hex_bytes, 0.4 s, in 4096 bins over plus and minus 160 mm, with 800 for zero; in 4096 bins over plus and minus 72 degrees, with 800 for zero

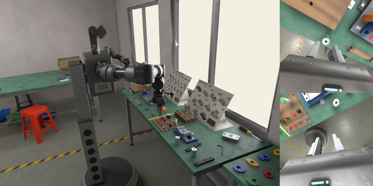R 90 593 1146, 0 100 0, 14 0 -99, 41. L -163 710 2060, 0 100 0, 57 0 -82, 43. Base. Camera 810, -3 36 93, 100 7 0

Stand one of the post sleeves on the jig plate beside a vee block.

800800800800800800A0B8067F88888017FA7FA9B2800800800
